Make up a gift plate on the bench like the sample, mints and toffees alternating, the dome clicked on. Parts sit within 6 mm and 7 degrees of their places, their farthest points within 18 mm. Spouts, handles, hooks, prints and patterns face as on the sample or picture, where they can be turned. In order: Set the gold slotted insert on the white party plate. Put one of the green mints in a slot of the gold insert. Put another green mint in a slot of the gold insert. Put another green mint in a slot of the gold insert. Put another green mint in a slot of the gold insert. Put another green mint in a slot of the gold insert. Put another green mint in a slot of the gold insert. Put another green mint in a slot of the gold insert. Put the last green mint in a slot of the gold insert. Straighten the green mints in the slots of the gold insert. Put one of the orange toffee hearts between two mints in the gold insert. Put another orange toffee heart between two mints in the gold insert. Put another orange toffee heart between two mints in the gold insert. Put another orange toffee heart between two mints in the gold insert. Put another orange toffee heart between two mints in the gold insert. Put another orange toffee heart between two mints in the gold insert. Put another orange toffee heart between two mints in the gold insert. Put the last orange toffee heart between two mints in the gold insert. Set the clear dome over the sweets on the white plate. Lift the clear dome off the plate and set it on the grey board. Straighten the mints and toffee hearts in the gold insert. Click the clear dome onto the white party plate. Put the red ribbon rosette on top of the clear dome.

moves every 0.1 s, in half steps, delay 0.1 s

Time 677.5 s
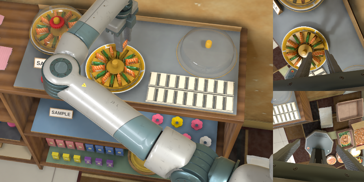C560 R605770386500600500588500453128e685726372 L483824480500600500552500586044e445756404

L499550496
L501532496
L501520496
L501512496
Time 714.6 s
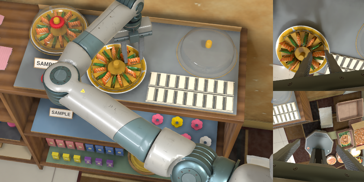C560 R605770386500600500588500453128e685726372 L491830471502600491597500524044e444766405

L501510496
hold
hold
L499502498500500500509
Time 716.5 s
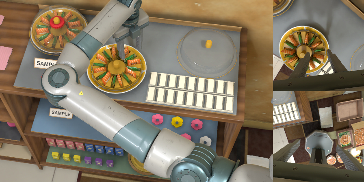C560 R605770386500600500588500453128e685726372 L488826475501600500581500559060e443767404

hold
hold
L499526498493500496500
L498548499485500490500e509494516
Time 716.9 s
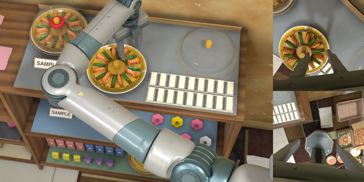C560 R605770386500600500588500453128e685726372 L488827476501600499580500560060e443767404

L498552499485500490500
L498540499
hold
hold
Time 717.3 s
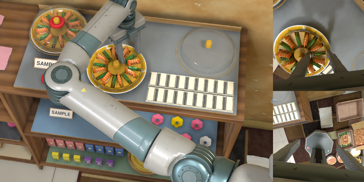C560 R604770387500600500588500453128e685726372 L488834476506600492580500560060e444767405

hold
L501500498500500500497
hold
L501500498500500500497
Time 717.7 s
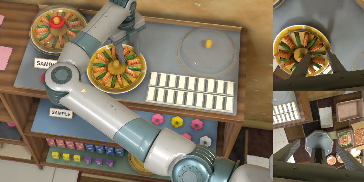C560 R605770386500600500588500453128e685726372 L488834476506600492580500560057e444767405

hold
L501500498500500500497
hold
L499500498500500500497
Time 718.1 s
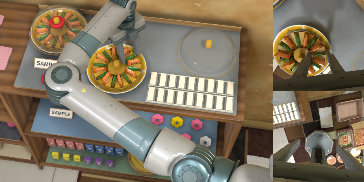C560 R605770386500600500588500453128e685726372 L488834476506600492580500560051e444767405

hold
hold
L501496498
L501490498502500501500
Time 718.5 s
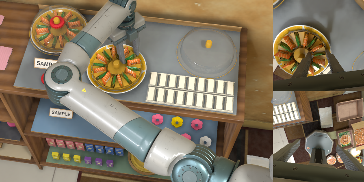C560 R605770386500600500588500453128e685726372 L487834476506600492580500560050e444767405

L503486495510500507500
L503486495518500514500
L503490495523500516500
L503496495524500518500
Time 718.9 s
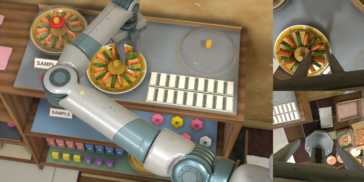C560 R605770386500600500588500453128e685726372 L488832476500600500580500560050e443769403

L501502496518500512500
L501508498510500507500
L501512498
L499514498
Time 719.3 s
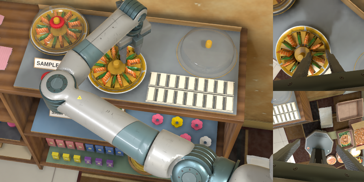C560 R605770386500600500588500453128e685726372 L488833475494600508580500560050e442771401

hold
L501506498
hold
L501502498500500500509
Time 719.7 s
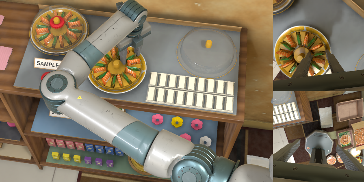C560 R605770386500600500588500453128e685726372 L488834475494600508580500560050e442772401

hold
hold
hold
hold
